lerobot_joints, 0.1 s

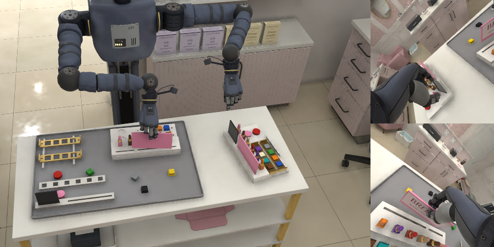R joints 84 8 -96 97 -137 91 -84, 539 48 147, 6 -6 -100, 99 -11 7, 1, tips 15 38 125, 24 55 125, 6 54 126, -10 42 57, -22 41 52. L joints 89 92 -92 122 70 -54 31, 460 390 197, 0 0 -100, -100 10 0, 21, tips 15 -22 124, 15 -72 125, 6 -43 74, -10 -40 66, -21 -39 60. Torso joints 757. Base. Camera 1764 -155 1468, -68 19 -71, 22 97 5
{"right_j1.pos": 84.3, "right_j2.pos": 8.0, "right_j3.pos": -96.4, "right_j4.pos": 96.6, "right_j5.pos": -136.9, "right_j6.pos": 91.3, "right_j7.pos": -83.5, "right_grip.pos": 1, "right_thumb_x.pos": 15.4, "right_thumb_y.pos": 38.2, "right_thumb_z.pos": 124.8, "right_index_x.pos": 24.1, "right_index_y.pos": 55.0, "right_index_z.pos": 125.0, "right_middle_x.pos": 6.4, "right_middle_y.pos": 53.6, "right_middle_z.pos": 125.9, "right_ring_x.pos": -10.0, "right_ring_y.pos": 41.9, "right_ring_z.pos": 57.4, "right_little_x.pos": -21.7, "right_little_y.pos": 41.0, "right_little_z.pos": 52.1, "left_j1.pos": 89.1, "left_j2.pos": 91.8, "left_j3.pos": -92.1, "left_j4.pos": 122.3, "left_j5.pos": 70.1, "left_j6.pos": -54.3, "left_j7.pos": 31.2, "left_grip.pos": 22, "left_thumb_x.pos": 14.7, "left_thumb_y.pos": -22.0, "left_thumb_z.pos": 124.2, "left_index_x.pos": 15.0, "left_index_y.pos": -71.8, "left_index_z.pos": 125.4, "left_middle_x.pos": 6.2, "left_middle_y.pos": -43.5, "left_middle_z.pos": 73.7, "left_ring_x.pos": -9.8, "left_ring_y.pos": -40.4, "left_ring_z.pos": 66.0, "left_little_x.pos": -21.0, "left_little_y.pos": -38.8, "left_little_z.pos": 59.8, "t1.pos": 757.0, "forward.pos": 0.0, "left.pos": 0.0, "turn_left.pos": 0.0}

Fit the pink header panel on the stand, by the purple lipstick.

{"right_j1.pos": 83.6, "right_j2.pos": 3.6, "right_j3.pos": -97.0, "right_j4.pos": 95.3, "right_j5.pos": -137.3, "right_j6.pos": 93.7, "right_j7.pos": -80.7, "right_grip.pos": 0, "right_thumb_x.pos": 15.8, "right_thumb_y.pos": 46.0, "right_thumb_z.pos": 122.3, "right_index_x.pos": 23.4, "right_index_y.pos": 52.0, "right_index_z.pos": 123.9, "right_middle_x.pos": 5.5, "right_middle_y.pos": 49.0, "right_middle_z.pos": 123.5, "right_ring_x.pos": -10.1, "right_ring_y.pos": 42.1, "right_ring_z.pos": 57.3, "right_little_x.pos": -20.9, "right_little_y.pos": 40.1, "right_little_z.pos": 52.6, "left_j1.pos": 89.1, "left_j2.pos": 91.7, "left_j3.pos": -92.0, "left_j4.pos": 122.4, "left_j5.pos": 70.0, "left_j6.pos": -54.3, "left_j7.pos": 31.3, "left_grip.pos": 22, "left_thumb_x.pos": 14.9, "left_thumb_y.pos": -22.3, "left_thumb_z.pos": 124.2, "left_index_x.pos": 14.9, "left_index_y.pos": -70.7, "left_index_z.pos": 125.4, "left_middle_x.pos": 6.1, "left_middle_y.pos": -43.7, "left_middle_z.pos": 74.0, "left_ring_x.pos": -9.9, "left_ring_y.pos": -40.1, "left_ring_z.pos": 65.3, "left_little_x.pos": -20.7, "left_little_y.pos": -38.8, "left_little_z.pos": 59.8, "t1.pos": 757.0, "forward.pos": 0.0, "left.pos": 0.0, "turn_left.pos": 0.0}
